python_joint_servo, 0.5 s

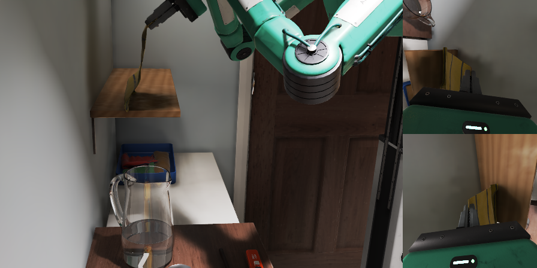R joints 44 18 -43 116 9 -100 -43, 645 -97 558, 77 -1 -64, -64 1 -77, 2. L joints 48 25 -47 118 14 -96 -37, 646 114 560, 77 0 -63, 63 1 77, 2. Torso joints 938. Base. Camera 639 1175 618, -10 -95 -30, -99 10 2
right.servo_j([0.768, 0.315, -0.747, 2.032, 0.151, -1.737, -0.751])
right.gripper.move(0.002)
left.servo_j([0.834, 0.431, -0.825, 2.053, 0.248, -1.684, -0.653])
left.gripper.move(0.002)
torso.move(0.938)
base.move(0.000, 0.000, 0.000)

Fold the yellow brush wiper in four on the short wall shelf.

right.servo_j([0.722, 0.326, -0.759, 2.113, 0.154, -1.805, -0.727])
right.gripper.move(0.003)
left.servo_j([0.790, 0.445, -0.839, 2.135, 0.250, -1.749, -0.625])
left.gripper.move(0.003)
